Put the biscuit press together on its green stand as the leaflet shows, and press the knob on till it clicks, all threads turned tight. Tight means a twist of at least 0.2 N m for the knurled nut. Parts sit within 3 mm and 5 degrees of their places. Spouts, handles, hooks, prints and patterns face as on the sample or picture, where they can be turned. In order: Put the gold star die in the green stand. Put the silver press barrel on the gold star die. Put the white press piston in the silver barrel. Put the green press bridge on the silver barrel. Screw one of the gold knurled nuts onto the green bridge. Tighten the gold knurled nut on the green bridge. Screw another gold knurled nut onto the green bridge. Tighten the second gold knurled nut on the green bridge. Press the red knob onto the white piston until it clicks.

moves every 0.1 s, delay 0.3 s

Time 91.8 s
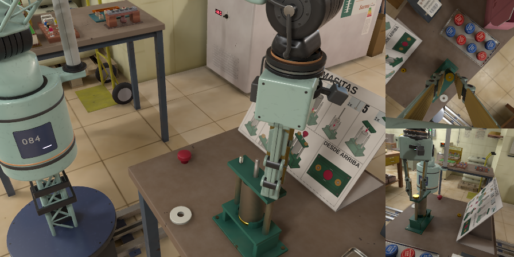C535 R542622373500600500467500406036e453500441

R500500500500460500500
R500500500500460500500
R500500500500460500500
R500500500500461500500
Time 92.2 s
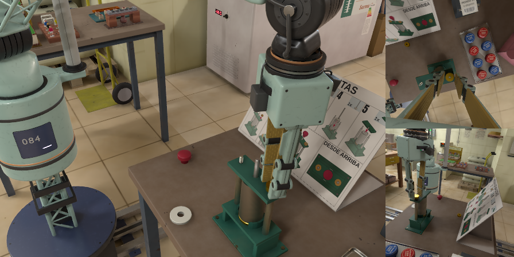C535 R542622373500600500527500404036e453500441

R500500500500460500500
R500500500500460500500
R500500500500461500500
R500500500500460500500
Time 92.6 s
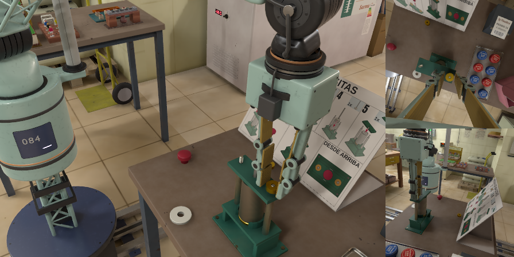C535 R542622373500600500578500437036e452500441

R500500500500460500500
R500500500500461500500
R500500500500461500500
R500500500500460500500
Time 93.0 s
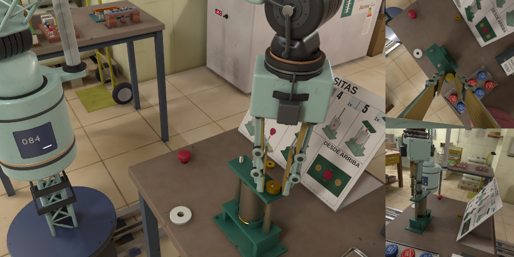C535 R542622373500600500600500494036e452500441

R500500500500460500500
R500500500500460500500
R500500500500460500500
R500500500500460500500
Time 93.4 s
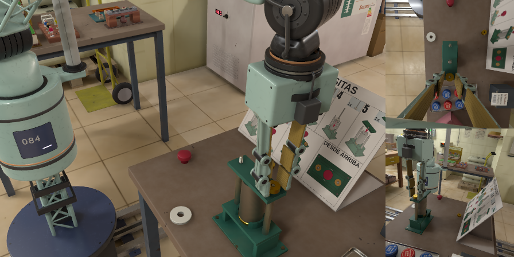C535 R542622373500600500585500552036e452500441

R500500500500460500500
R500500500500461500500
R500500500500461500500
R500500500499460500500
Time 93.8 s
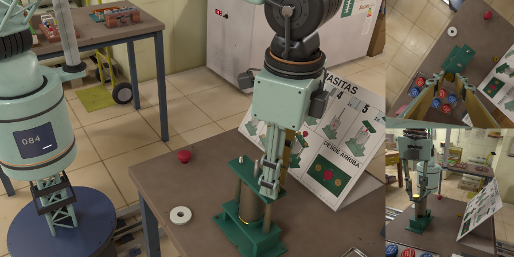C535 R542622373500600500539500592036e452500441

R500500500499460500500
R500500500500460500500
R500500500500460500500
R500500500500461500500
